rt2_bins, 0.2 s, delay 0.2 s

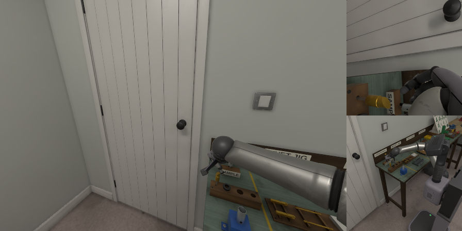R 591 -21 131, 19 -35 -92, 88 48 0, 24, tips 12 14 104, 13 65 106, 5 36 63, -8 34 55. Base. Camera 139 29 488, 91 31 -28, 32 -95 0

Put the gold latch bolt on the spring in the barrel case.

0 128 128 120 128 128 128 203 128 129 128 128 128 128 128 128 128 128 128 128 128 128 128
